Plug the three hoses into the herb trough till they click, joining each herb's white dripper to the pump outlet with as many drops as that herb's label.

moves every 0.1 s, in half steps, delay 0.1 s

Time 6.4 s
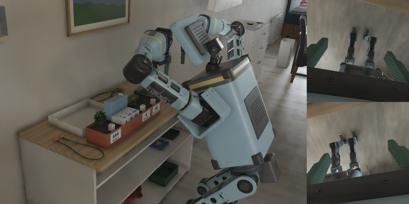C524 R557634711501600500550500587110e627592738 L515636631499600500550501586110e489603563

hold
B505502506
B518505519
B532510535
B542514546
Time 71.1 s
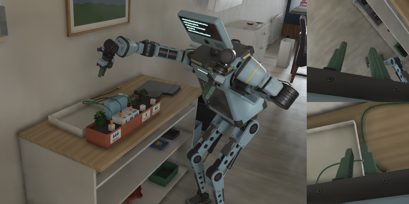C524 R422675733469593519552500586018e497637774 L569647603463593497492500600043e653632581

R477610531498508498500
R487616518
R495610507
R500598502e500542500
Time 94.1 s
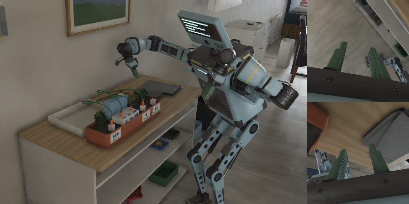C524 R479681766541589519456502590041e507634814 L569646603463593497492500600043e653632581

R466514574516480474500e491462466
R467512572516480474500e489450452
R466522578518480474500e483466443
R460538589520480473500e476494436
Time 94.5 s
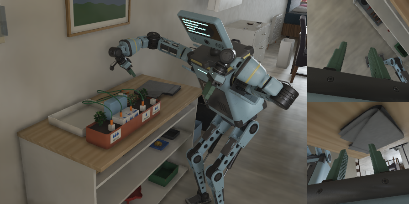C524 R472685783554576535444502583041e505626804 L569647603463593497492500600043e653632581

R460560587520482477500e472534447
R466584574514486486500e474570474
R478604553509492493500e484584487
R488606528504496499500e488580488
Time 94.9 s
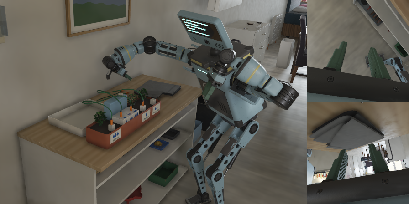C524 R465701799560565548437501577041e500639797 L569646603463593497492500600043e653632581

R495590509e492564487
R500560502
R500530498
R500512498
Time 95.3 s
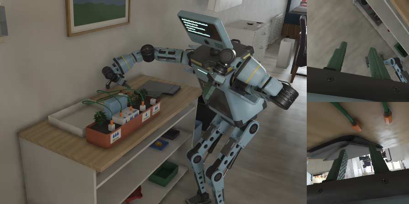C524 R464715800559564549436500577041e499648795 L569646603463593497492500600043e653632581

hold
hold
R500502502500498500489
R497512504500494500500
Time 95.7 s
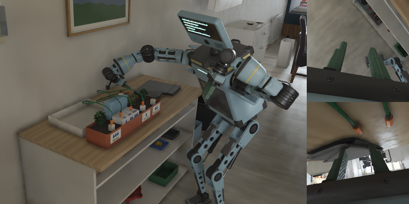C524 R464716800558564550435500576033e499648795 L569646603463593497492500600043e653632581

R495522505500486500500
R495528505500480500500
R495528505500476500500
R497532504500480500500e501516504
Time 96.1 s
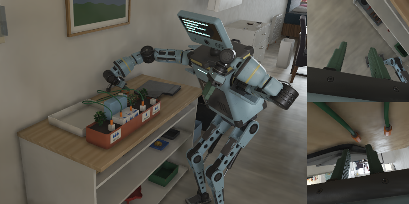C524 R463721801551564557425500567030e499650794 L569646603463593497492500600043e653632581

R498532502500488500500e502524502
R500528502e502518498
R500518500
hold
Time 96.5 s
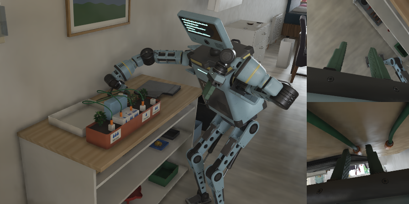C524 R463726801548564560422500563030e499654794 L569646603463593497492500600043e653632581

R500506500
R500506500498500500470
hold
hold
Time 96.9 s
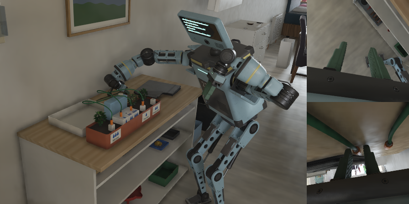C524 R462726801548564560422500562013e499654794 L569647603463593497492500600043e653632581

hold
hold
hold
R503486496
R503460494
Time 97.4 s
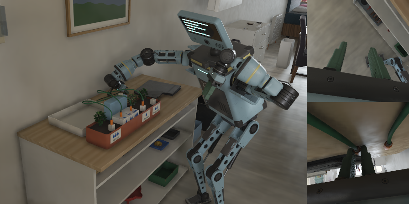C524 R463726801548564560422501562012e499653794 L569647603463593497492500600043e653632581

R502422484
R505398470
R508392451495506503500e506438511
R512396435488512510500e509432509 Le500500500
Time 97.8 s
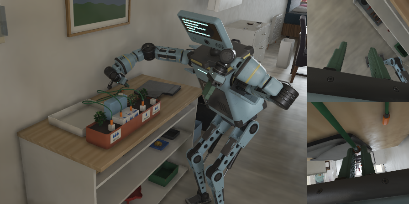C524 R464706795548566558423501564012e500642798 L569646603463593497492500600043e653632581

R514410423483518518500e514438514
R517426416476524523500e517448521
R518440410474528526500
R517446405473530530500
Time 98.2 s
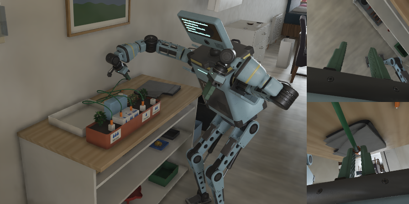C524 R467689777544581538434500575012e503630803 L569646603463593497492500600043e653632581

R515452403475530533500
R515454401477530533500
R517456401481528533500e513470508
R515456401482528536500e512466502
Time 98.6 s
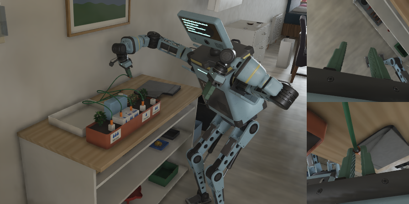C524 R471679755528595515452500588012e506624806 L569646603463593497492500600043e653632581

R516456399482528538500e509468495
R514458399484528538500e506470487
R512462397486528538500e498478473
R510466396488530539500
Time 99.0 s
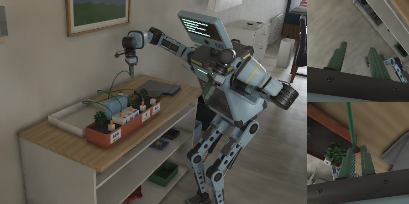C524 R474669733502600500471500596012e507618803 L569647603463593497492500600043e653632581

R510472394490530539500
R509474392494528540500e491472430
R507480392496528540500e489476413
R505486391496528540500
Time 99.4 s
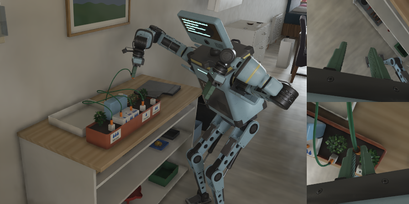C524 R477664710473596498493500600012e505612787 L569646603463593497492500600043e653632581

R503492391498528540500
R502496393502528539500
R501500389504526537500e526482356
R500504383503522533500e537492350
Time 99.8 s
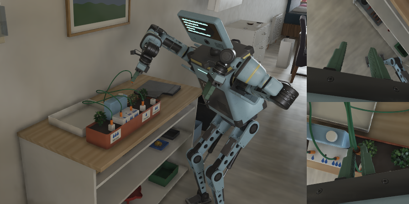C524 R477663686447585507513500599012e508607759 L569646603463593497492500600043e653632581

R498516382503516523500
R493532386502508512500
R486564405501504506500
R478590430
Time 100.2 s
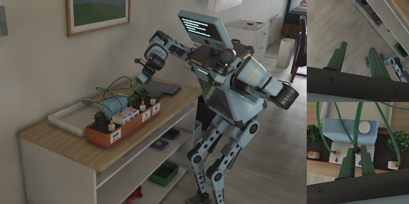C524 R476670662439578513522500598012e516615731 L569646603463593497492500600043e653632581

R475596464e505560454
R478586488
R484562502
R489540504
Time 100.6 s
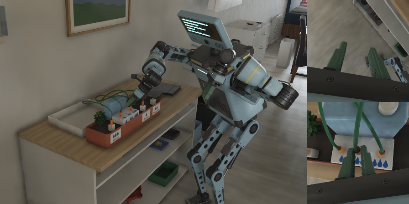C524 R472688657438578513521500598012e516627724 L569646603463593497492500600043e653632581

R493516503
hold
R500500500
hold
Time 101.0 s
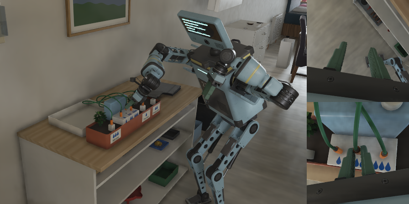C524 R471690657438578513521501598012e515628724 L569646603463593497492500600043e653632581

R502502500
R502512502
R500522502
R498526502
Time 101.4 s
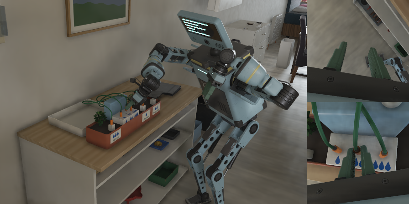C524 R472693657439578513521501598012e515629724 L569646603463593497492500600043e653632581

R498522500
R500516500
hold
hold
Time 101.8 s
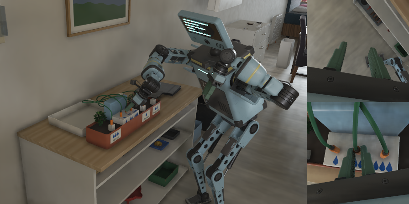C524 R471694657437577513521501598012e515630724 L569646603463593497492500600043e653632581

hold
R500522502
R500530502
R500536502
R500536502
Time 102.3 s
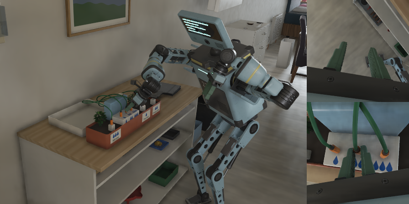C524 R472695657437576513521501598012e515631724 L570646603463593497492500600043e653632581

R500540502
R500544502
hold
hold
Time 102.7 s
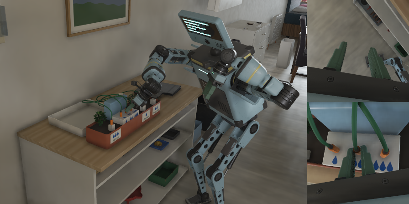C524 R472695657435575513522502598012e515631723 L570646603463593497492500600043e653632581

hold
hold
R500522502
R502510500
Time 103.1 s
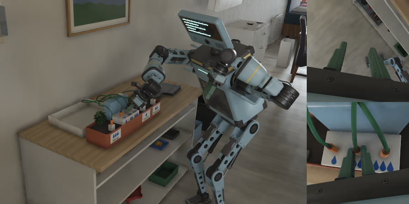C524 R472696657436576513521501598012e515632724 L570646603463593497492500600043e653632581

R502500500e502492500
R502494500
hold
R502492500
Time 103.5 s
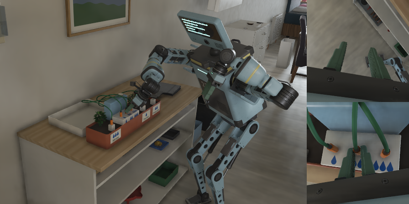C524 R472696657438578513521500598012e515631724 L569646603463593497492500600043e653632581

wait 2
R502496500500500500510
R500498500500498500512
R500500500
R502502500
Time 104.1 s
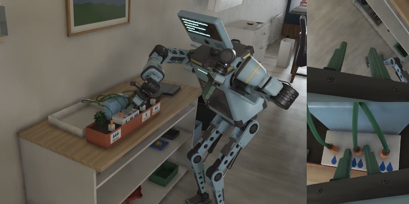C524 R472696658438578512520501598024e515630724 L569646603463593497492500600043e653632581

R519494497
R538478492500500500504
R556446494
R562416502498496498500e509438518
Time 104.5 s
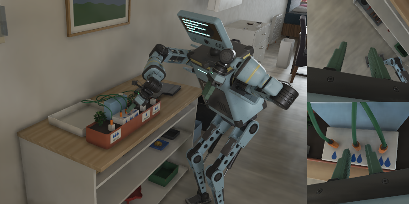C524 R477692657438578512520500598028e516626724 L569646603463593497492500600043e653632581

R550402520498488488500e497426548
R533404537497478479503e482430576
R511426558498470471500
R498448577499466467500
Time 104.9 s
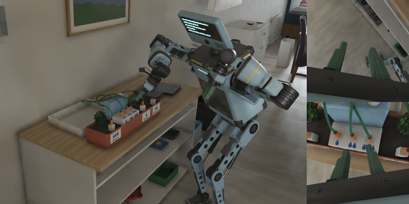C524 R487672662445584504508501600031e513612739 L569647603463593497492500600043e653632581

R489468587501464466500
R484482589503464466503
R480490590505464464500e472516605
R478494592507462465500
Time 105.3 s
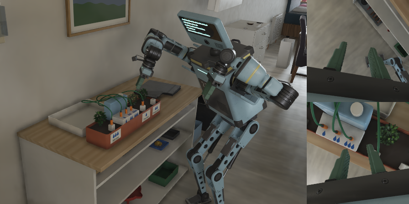C524 R484666680468594493482501598034e504613764 L569646603463593497492500600043e653632581

R478496590509462467500
R476498591513464468500
R476500589515464468500
R476502589517464470504e495518534
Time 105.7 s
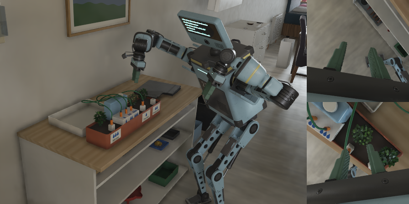C524 R479665700493600495456501590034e501619778 L569646603463593497492500600043e653632581

R474506587519462471500e497512520
R472510587520462473505
R471518585524462473500e498510502
R469522582526464476500e502492490
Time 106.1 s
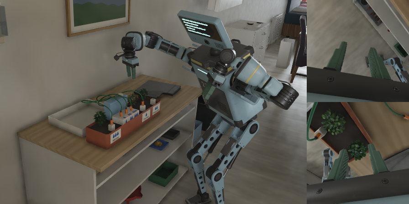C524 R473667719514599511433501574039e501622781 L569646603463593497492500600043e653632581

R470524578526464478500e504484484
R468526578525462480503e499496482
R466534578529462480500e495514481
R464540573531462485500e489524480
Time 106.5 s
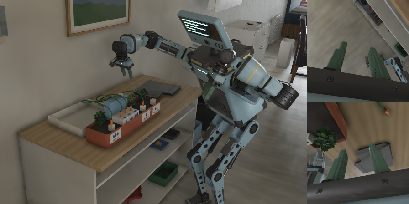C524 R466672736523591535415501553042e501621778 L569646603463593497492500600043e653632581

R465546567530462486500e491524482
R466548566530464488500
R468558562532464491500
R471568558531464493500
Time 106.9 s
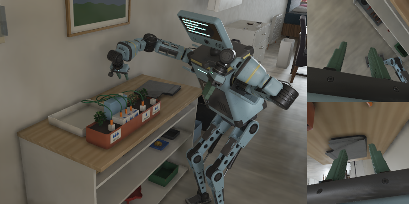C524 R458682751518578560404501528042e499627775 L569646603463593497492500600043e653632581

R474586551527470494500
R477600543521478497500e492548489
R485606530510486500500e490550484
R492598515
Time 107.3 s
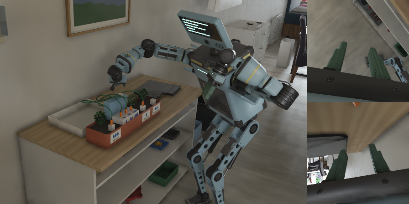C524 R453702762507564576400501508042e497638773 L569647603463593497492500600043e653632581

R497572506
R500544502
R500520500
hold
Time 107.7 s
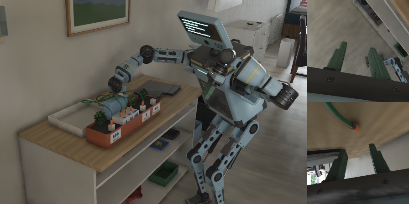C524 R452716763506564576400501507042e496645771 L569646603463593497492500600043e652632581

hold
R498512500496496501488
R496524499490490500500
R496528499484484502500
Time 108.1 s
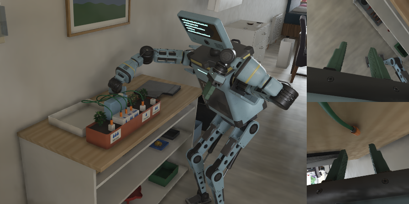C524 R452718763504566575400500505034e496645773 L569646603463593497492500600043e652632581

R498528500482482501500
R498530500484486500500e502510537
R498532500488490500500e500518524
R500528500e500516510
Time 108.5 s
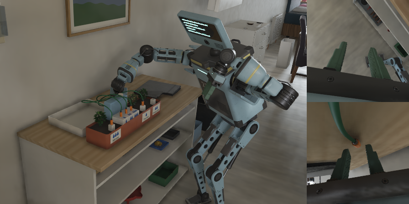C524 R452724763496575566400500494030e496646780 L569646603463593497492500600043e653632581

R500518498
R500508498
R500506500
hold
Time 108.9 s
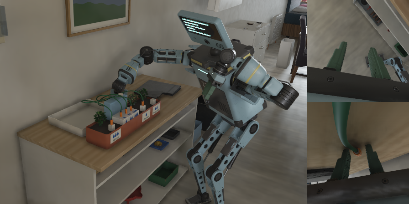C524 R452727763495575566400500492030e496648780 L569646603463593497492500600043e653632581

R500506500498500500470
hold
hold
hold
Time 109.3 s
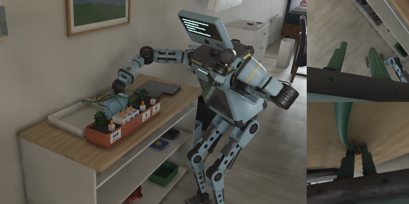C524 R452727763495576565400500492012e496648780 L569647603463593497492500600043e653632581

hold
R500506502500500500500
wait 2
R500486500
R500460500500500498500
R500420500
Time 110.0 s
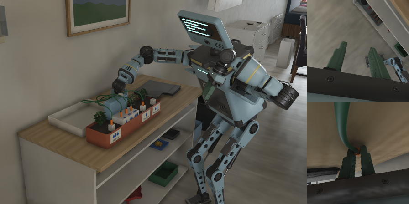C524 R452723763495576565400500492012e496645781 L569647603463593497492500600043e653632581

R500394500500502500500
R502382498494508499500e509436524
R504386499490518498500
R509404495482530499500
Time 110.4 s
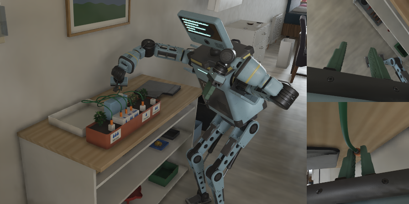C524 R452699762499578562400500499012e498633786 L569646603463593497492500600043e653632581

R513428494475540502500
R518442491473544504500
R522450487475544506500
R527456480474544508500e515478535
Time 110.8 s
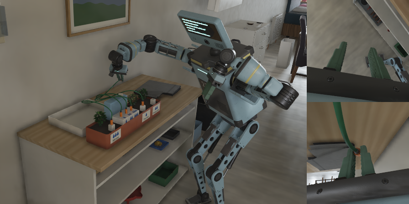C524 R456685760514589543404500530012e501629793 L569646603463593497492500600043e653632581

R530460476474544510500
R534464475476544514500
R537468471477544517500
R539474468477544517500
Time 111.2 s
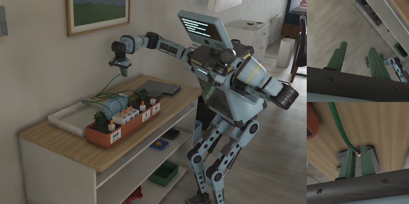C524 R463677755515597521419500559012e505626803 L569646603463593497492500600043e653632581

R542480466479544517500
R542484464481544521500
R542488462482544524500
R544490462484544524500e521492534
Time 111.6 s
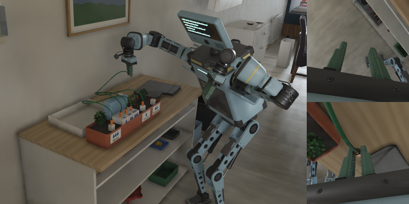C524 R473673747503600503443500582012e509626812 L569646603463593497492500600043e653632581

R542492462486544524500e518488525
R542494462488544524500e510494514
R542496462490544527500e501504504
R540494462491544529500
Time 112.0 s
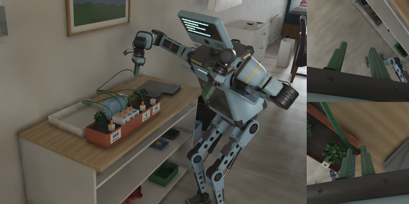C524 R482672738484599495472500596012e511624815 L569646603463593497492500600043e653632581

R541494460494544527500
R541492460498544528500
R541494460500546528500
R541496460502544529500
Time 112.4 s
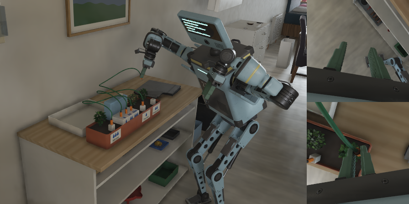C524 R491670730463593502505500600012e509618806 L569646603463593497492500600043e653632581

R540498462504544529500
R541502460506544529500e491450385
R545510456506544527500e500450368
R552530451509538522500e506462357
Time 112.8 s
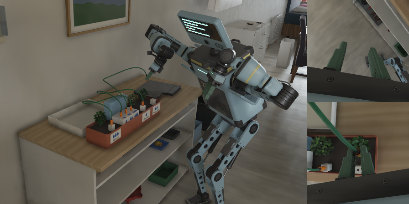C524 R501671721448583520537500593012e507608782 L569646603463593497492500600043e653632581

R554552450507530517500e506490357
R538572465504518511500e498520394
R519578485e491534440
R507560497
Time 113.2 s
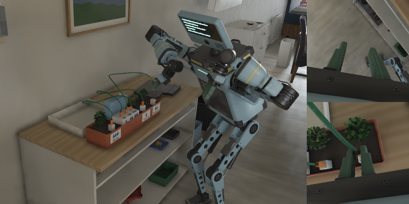C524 R509685714445577532550500586012e507610758 L569647603463593497492500600043e652632581

R502538500
R500518498
R500504498
hold
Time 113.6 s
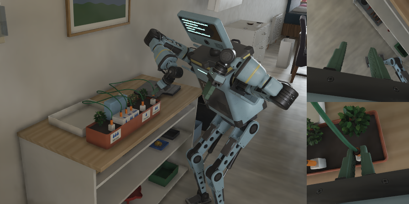C524 R509691713445578531550500587012e506613757 L569646603463593497492500600043e652632581

hold
hold
hold
R500500500
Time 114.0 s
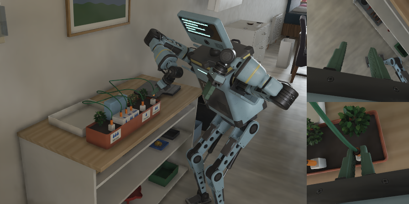C524 R509690714445578531550500587012e506613757 L569646603463593497492500600043e652632581

hold
hold
hold
hold
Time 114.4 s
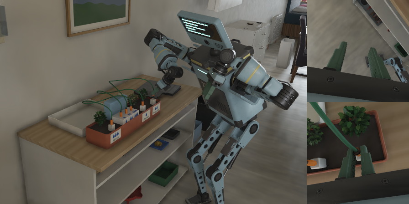C524 R509690714445578531550500587012e506613757 L569646603463593497492500600043e652632581

hold
hold
hold
hold
